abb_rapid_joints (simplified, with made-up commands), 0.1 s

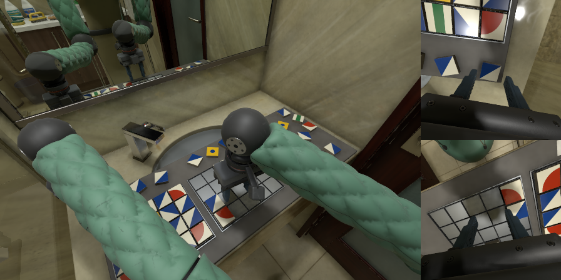R joints -4 -5 -29 109 -6 -108 35, 504 47 64, 0 0 -100, 13 99 0, 54. L joints 13 -5 18 95 -9 -105 -24, 696 357 57, 0 0 -100, 10 100 0, 54. Torso joints 945. Camera 316 236 510, 61 -37 -70, -54 -84 -3
T_ROB_R: MoveAbsJ [-3.7,-4.6,-29.4,109.2,-6.0,-107.7,34.6], v10, fine, tool0;
T_ROB_R: g_MoveTo 54.1;
T_ROB_L: MoveAbsJ [12.7,-5.4,17.8,94.6,-9.4,-104.8,-24.4], v10, fine, tool0;
T_ROB_L: g_MoveTo 53.6;
Set_torso [944.6];

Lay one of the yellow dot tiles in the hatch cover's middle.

T_ROB_R: MoveAbsJ [-3.6,-4.0,-23.7,110.0,-5.6,-108.2,37.1], v400, fine, tool0;
